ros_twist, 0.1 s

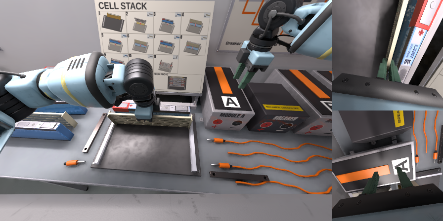R 565 -282 187, 1 0 -100, -100 7 -1, 50. L 467 64 84, 17 -1 -99, 98 -7 17, 8. Base. Head 0 50. Camera 184 0 462, 64 0 -77, 0 -100 0

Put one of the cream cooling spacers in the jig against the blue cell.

right_twist: {linear: {x: 0.000, y: 0.000, z: 0.000}, angular: {x: 0.00, y: 0.00, z: 0.00}}
right_gripper: {position: 0.050}
left_twist: {linear: {x: 0.032, y: -0.002, z: -0.013}, angular: {x: 0.00, y: 0.00, z: 0.00}}
left_gripper: {position: 0.000}
cmd_vel: {linear: {x: 0.000, y: 0.000}, angular: {z: 0.00}}
head: {pan: 0.00, tilt: 0.00}
